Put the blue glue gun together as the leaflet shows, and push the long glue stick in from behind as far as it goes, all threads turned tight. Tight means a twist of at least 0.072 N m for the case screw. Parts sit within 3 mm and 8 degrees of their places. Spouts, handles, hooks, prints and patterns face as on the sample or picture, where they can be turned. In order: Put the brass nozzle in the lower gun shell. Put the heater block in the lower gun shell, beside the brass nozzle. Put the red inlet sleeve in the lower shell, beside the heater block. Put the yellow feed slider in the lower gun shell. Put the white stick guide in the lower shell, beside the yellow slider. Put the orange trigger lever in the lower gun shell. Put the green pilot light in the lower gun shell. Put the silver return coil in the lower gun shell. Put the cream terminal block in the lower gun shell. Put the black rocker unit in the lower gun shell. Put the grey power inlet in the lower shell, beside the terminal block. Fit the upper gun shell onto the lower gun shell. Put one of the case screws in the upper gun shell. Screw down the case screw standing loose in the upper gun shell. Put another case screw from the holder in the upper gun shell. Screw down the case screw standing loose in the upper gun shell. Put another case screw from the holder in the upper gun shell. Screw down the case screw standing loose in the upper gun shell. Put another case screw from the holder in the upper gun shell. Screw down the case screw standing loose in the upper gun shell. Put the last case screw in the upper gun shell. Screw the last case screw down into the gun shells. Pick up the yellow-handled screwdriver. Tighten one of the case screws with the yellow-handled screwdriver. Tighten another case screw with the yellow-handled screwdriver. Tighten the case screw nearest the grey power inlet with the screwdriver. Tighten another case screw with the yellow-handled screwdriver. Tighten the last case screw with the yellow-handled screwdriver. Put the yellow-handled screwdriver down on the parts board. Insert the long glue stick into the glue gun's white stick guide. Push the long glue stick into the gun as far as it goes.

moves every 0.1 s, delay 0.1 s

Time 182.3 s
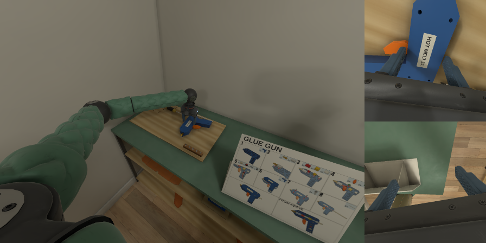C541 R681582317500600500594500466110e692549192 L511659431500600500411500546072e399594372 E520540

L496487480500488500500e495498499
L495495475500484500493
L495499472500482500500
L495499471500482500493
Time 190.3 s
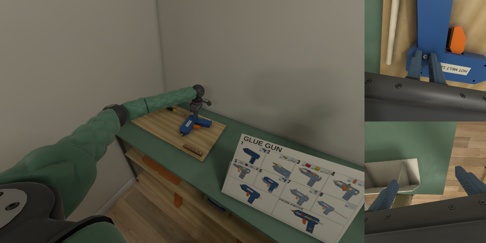C541 R681582317500600500594500466110e692549193 L523659443500600500452500412015e416601375 E520540

L498499500500485499500e508502501
L498500500500464500500
L499500499500451500500
L499500498500447500500
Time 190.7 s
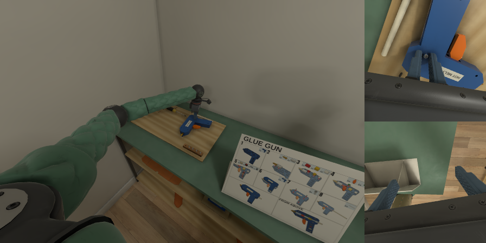C541 R681582317500600500594500466110e692549193 L523659443500600500484500401015e416602374 E520540

L499499499500448500500e511511498
L499498499500447500500
L499498499500447500500
L499499499500446500500
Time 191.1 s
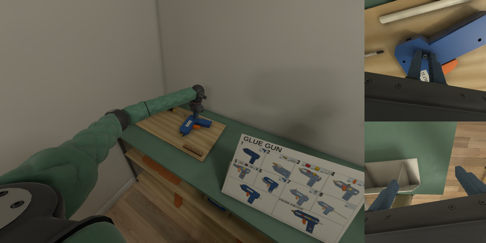C541 R681582317500600500594500466110e692549193 L523659443500600500558500419015e418606373 E520540

L499499499500447500500e512512497
L498499500500447500500
L499498500501447500500
L499500499500447500500
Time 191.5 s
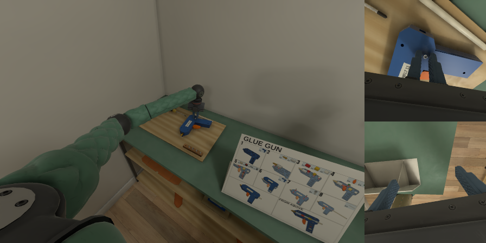C541 R681582317500600500594500466110e692549193 L523659443500600500599500484015e419612371 E520540

L499499499500448500500e514512497
L499499499500448500500
L499498499500447500500
L499499499500447500500
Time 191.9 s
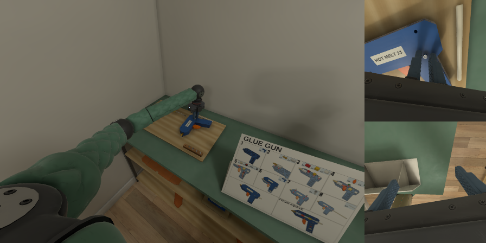C541 R681582317500600500594500466110e692549193 L523659443500600500582500557015e422618368 E520540

L499499499500447500500e516514494
L499499500500447500500
L498498500500448500500
L499499499500448501500
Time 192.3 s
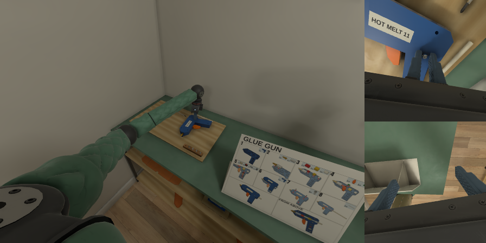C541 R681582317500600500594500466110e692549193 L523660443500600499518501598015e426625365 E520540

L499499499500463501500e514509496
L500499499501484500500
hold
hold
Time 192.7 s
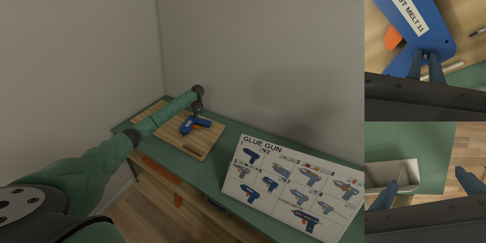C541 R681582317500600500594500466110e692549193 L523660443500600500474500597015e429630362 E520540

L499499499500523500492
L499499499500545500500
L498498500500555500500e495480512
L498498500500555500500
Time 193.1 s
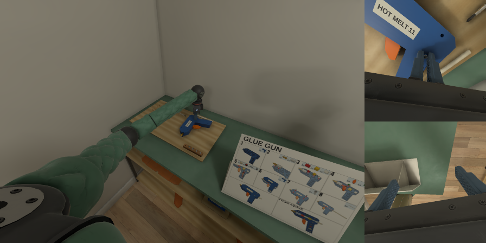C541 R681582317500600500594500466110e692549193 L523660443500600500516500599008e427627364 E520540

L498498500500556500500
L499498499500555500497
L499498500500555499504e499483509
L499498499499554500500
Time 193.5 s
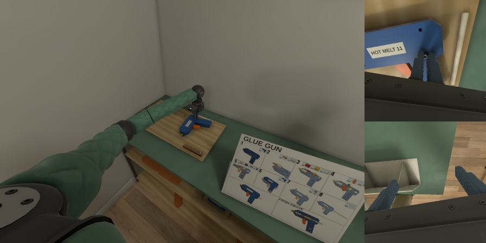C541 R681582317500600500594500466110e692549193 L523660443499600500583500555008e423620367 E520540

L499498499500554500500
L499498499500554500500
L499498500500555500500e502484508
L499498500500555500500
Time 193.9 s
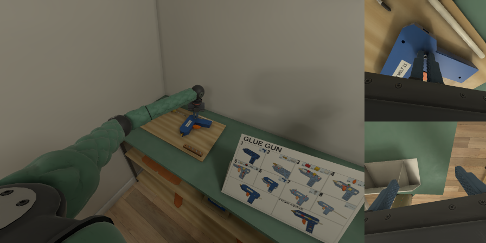C541 R681582317500600500594500466110e692549193 L523660443500600500598501479008e420613370 E520540

L498498500500556500500
L498498499500555500500
L499498499500555500500
L500498499499555500500e505487506
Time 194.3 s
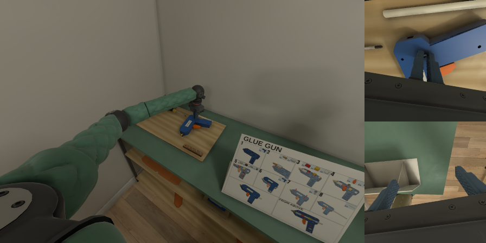C541 R681582317500600500594500466110e692549193 L523660443500600501551501414008e418608372 E520540

L499498499500554500500
L499498499500556500500
L499498500500556500500
L498498500500555500500e506490505
